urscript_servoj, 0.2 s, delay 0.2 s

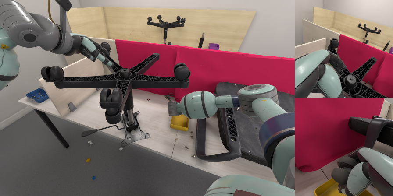R joints 69 55 -104 91 -154 89 -15, 562 -487 81, 46 -24 -85, -18 -97 18, 28, tips 13 30 122, 24 81 126, 6 65 124, -10 44 57. L joints 86 24 -61 105 -120 70 -84, 562 -80 487, 0 -72 -69, -100 -1 0, 72, tips 15 -3 124, 24 -90 125, 6 -90 125, -10 -40 66. Torso joints 469. Camera 128 -36 646, 71 -32 -63, -41 -91 1
servoj([1.2069, 0.9611, -1.8149, 1.5951, -2.6809, 1.5580, -0.2619]) # right
rq_move(181) # right
set_thumb([0.013, 0.030, 0.122]) # right
set_index([0.024, 0.081, 0.126]) # right
set_middle([0.006, 0.065, 0.124]) # right
set_ring([-0.010, 0.044, 0.057]) # right
servoj([1.5036, 0.4149, -1.0708, 1.8348, -2.0872, 1.2244, -1.4743]) # left
rq_move(64) # left
set_thumb([0.015, -0.003, 0.124]) # left
set_index([0.024, -0.090, 0.125]) # left
set_middle([0.006, -0.090, 0.125]) # left
set_ring([-0.010, -0.040, 0.066]) # left
set_torso([0.469])

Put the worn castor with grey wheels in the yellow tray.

servoj([1.1560, 0.8867, -1.8283, 1.5373, -2.6858, 1.6138, -0.2088]) # right
rq_move(222) # right
set_thumb([0.014, 0.066, 0.105]) # right
set_index([0.023, 0.068, 0.126]) # right
set_middle([0.006, 0.051, 0.119]) # right
set_ring([-0.010, 0.043, 0.056]) # right
rq_move(63) # left
set_thumb([0.015, -0.003, 0.125]) # left
